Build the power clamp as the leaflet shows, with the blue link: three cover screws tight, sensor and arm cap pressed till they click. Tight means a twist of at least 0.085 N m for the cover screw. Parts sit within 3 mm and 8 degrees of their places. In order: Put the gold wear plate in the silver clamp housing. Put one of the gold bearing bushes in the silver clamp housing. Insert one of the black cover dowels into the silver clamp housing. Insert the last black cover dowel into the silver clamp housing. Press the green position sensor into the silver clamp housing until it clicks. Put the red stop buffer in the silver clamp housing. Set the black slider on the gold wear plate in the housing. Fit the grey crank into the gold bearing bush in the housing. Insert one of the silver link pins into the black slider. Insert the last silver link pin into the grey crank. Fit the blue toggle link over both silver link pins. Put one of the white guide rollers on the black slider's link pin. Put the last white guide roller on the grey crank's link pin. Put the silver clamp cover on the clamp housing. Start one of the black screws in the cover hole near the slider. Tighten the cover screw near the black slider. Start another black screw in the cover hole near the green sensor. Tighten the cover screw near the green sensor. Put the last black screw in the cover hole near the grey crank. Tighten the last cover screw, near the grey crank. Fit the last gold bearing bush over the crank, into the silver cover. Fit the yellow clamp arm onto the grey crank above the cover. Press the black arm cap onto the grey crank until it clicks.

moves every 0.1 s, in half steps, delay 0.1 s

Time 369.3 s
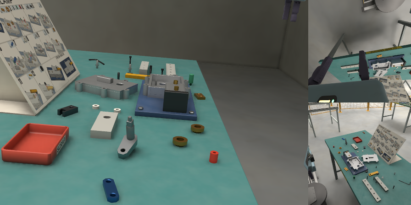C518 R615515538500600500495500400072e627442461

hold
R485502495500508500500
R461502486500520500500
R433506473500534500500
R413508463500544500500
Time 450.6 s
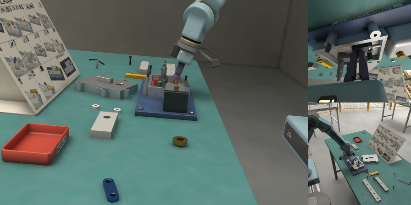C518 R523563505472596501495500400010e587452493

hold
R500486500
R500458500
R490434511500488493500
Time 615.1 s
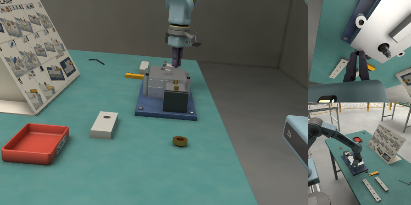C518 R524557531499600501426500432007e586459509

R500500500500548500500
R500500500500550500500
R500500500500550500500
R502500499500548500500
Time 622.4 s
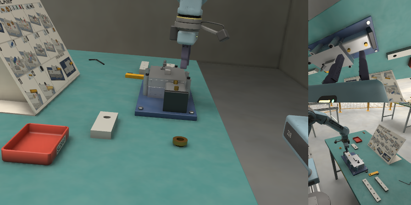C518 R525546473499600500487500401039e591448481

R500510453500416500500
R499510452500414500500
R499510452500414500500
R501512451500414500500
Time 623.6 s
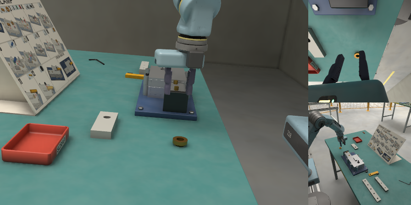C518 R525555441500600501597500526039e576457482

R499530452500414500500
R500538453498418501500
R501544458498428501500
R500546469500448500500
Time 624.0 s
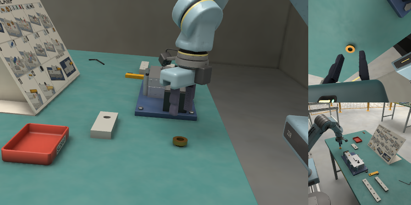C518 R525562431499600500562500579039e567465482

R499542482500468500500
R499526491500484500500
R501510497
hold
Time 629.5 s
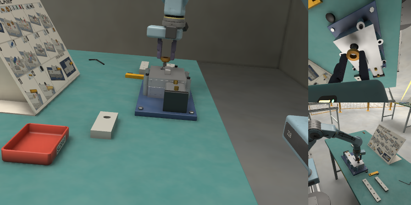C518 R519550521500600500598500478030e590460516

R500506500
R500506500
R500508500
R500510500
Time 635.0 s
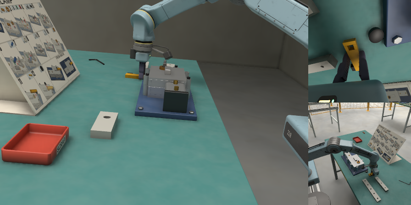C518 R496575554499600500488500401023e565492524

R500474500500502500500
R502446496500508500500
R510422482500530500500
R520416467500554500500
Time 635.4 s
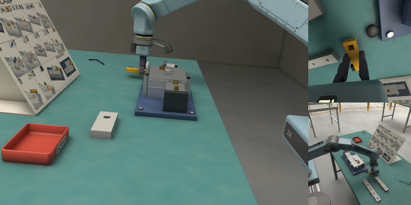C518 R497568553499600500482500402023e566489523

R526426457502568499500
R528442453499574498500
R528456453499580498500e524446458
R531464454500580500500
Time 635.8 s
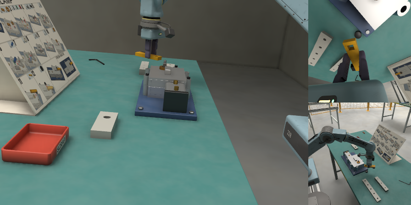C518 R503553544499600500436500424023e571474513

R530474452500580500500
R528480453499578498500
R527486456499572498500
R524494462500562500500
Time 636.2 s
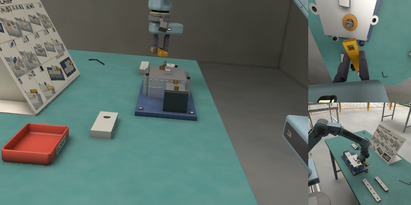C518 R509548534500600500404500473023e575464504

R518504471500548500500
R510510482500532500500
R505508492500516500500
hold
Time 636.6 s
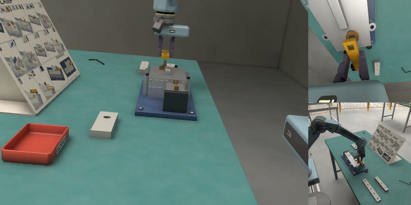C518 R512549528499600500400499505023e577460497

hold
R500500500
hold
R499502498500502500500
R501504497500504500500
R502506499
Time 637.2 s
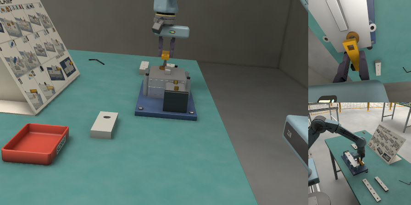C518 R512549528499600500400499506023e577460497

R500506500
R500506500
R500506500
R500508500
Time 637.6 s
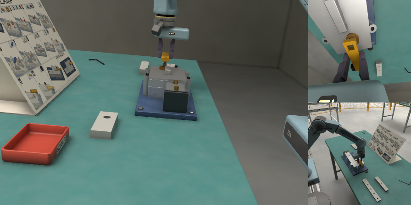C518 R512551528499600500400499507023e576461497

R500510500
R500512500
R500510500
R500512500500498500500
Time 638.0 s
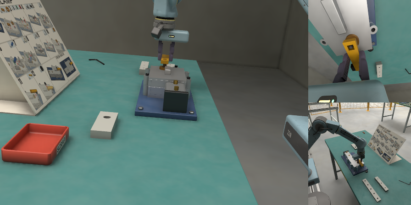C518 R512553528499600500400499507023e576461497

R500512500500496500500
R500510500500496500500
R500506500500496500500
R500502500
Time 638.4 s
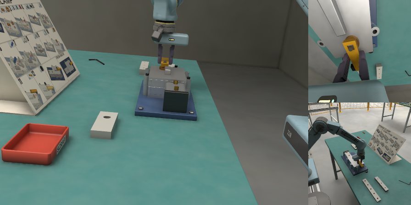C518 R512555528499600500400499505023e575462498

hold
hold
R500502500500500500515
R500502500500500500504
hold
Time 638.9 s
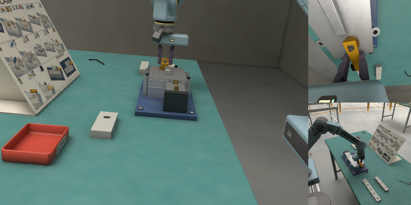C518 R512555528499600500400499504023e575462498

hold
R497488502498498501500
R492468507496496500500
R486456520490492499500
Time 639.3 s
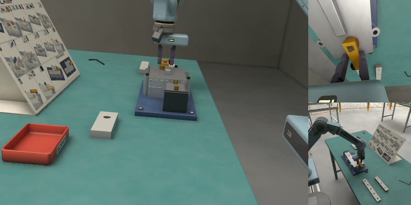C518 R512555528499600500400499504027e575462498

R478458534481484500500
R472470547474480499504
R470482551471478498500
R472496547472478496500
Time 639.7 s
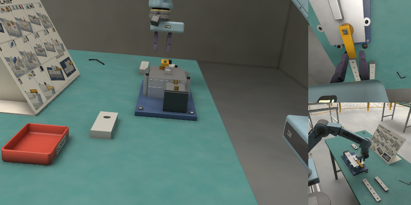C518 R508546535500599487400499493030e574466506

R474508546474478495500
R474528543476480495500
R477556539478482494500
R481578527481484495500
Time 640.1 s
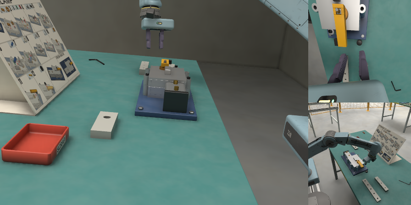C518 R502547545507595469403500477031e566484520

R492588507
R503582489
R506558483500500500500
R503538486
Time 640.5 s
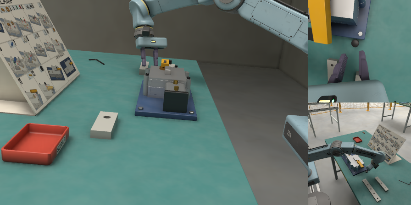C518 R500564547512591461405500470031e561499525

R503518493
hold
hold
hold
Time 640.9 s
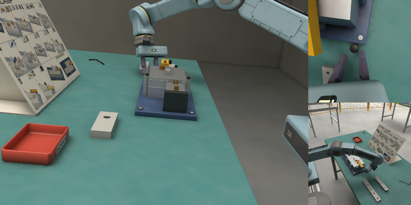C518 R501569545512591461405500470031e561499525

R500510496
R501520490
R504524491
R505518492
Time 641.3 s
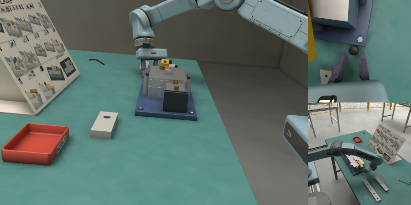C518 R501572544512591461405500470031e561500525

R504510495
hold
hold
R500500500500500500486
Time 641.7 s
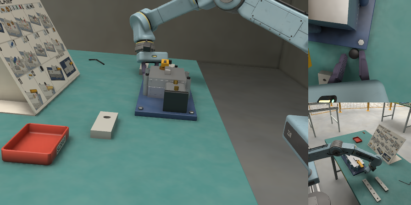C518 R501574543512591461405500470031e561499525

hold
hold
hold
hold
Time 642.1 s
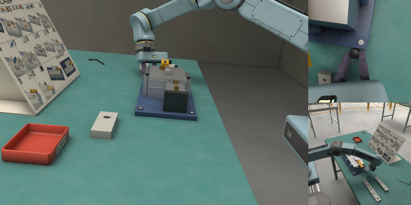C518 R501574543512591461405500470023e561499525

hold
R500500500500500500490
hold
hold
hold
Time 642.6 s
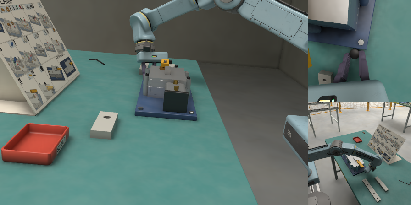C518 R501574543512591461405500470023e561499525

hold
R498476501
R498450501
R500424500e514470496
R502410499
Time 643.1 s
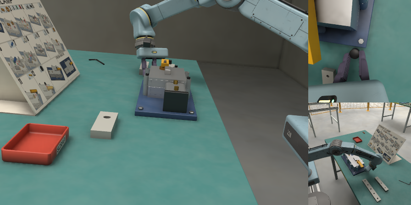C518 R501569543512591461405500470022e562497524

R506404490
R511406472
R525430448
R534456428
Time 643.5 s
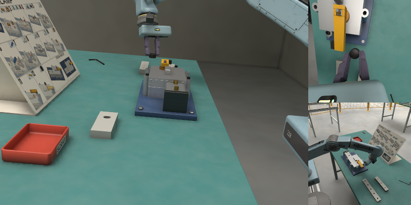C518 R503549540512591461405500470022e566487521

R536484420
R533506427
R523520449
R513522471
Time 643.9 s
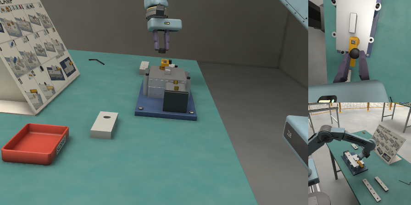C518 R510545524512591461405500470022e573471512

R505516488
R502504496
hold
R500500500
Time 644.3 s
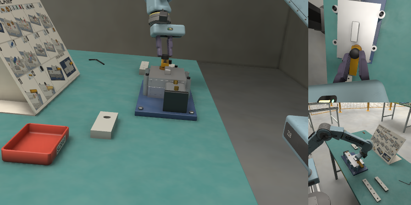C518 R512548521512591461405500470022e574470511

hold
R500504500
R500506500
R500506500502500499500
R500506500
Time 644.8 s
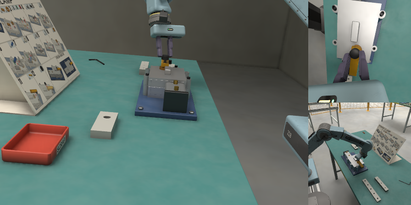C518 R512548521512591461405500470022e574470511

R500506500
R500508500
R499510498
R499512498
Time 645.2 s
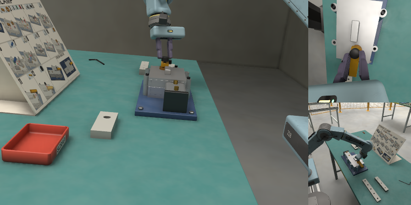C518 R512550521513592462405501470022e573470511

R500510500
R500512500
hold
hold
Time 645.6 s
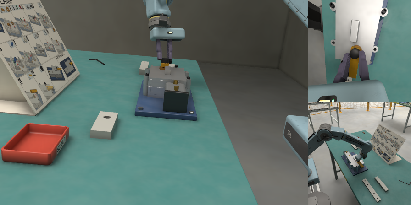C518 R512551521513592462405501470022e573471511

R499510498
hold
R498500501
hold
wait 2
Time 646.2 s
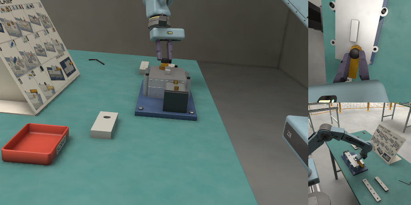C518 R512551521513592462405501470022e573471511

R500500500500500500514
R500500500500500500505
hold
R499486498
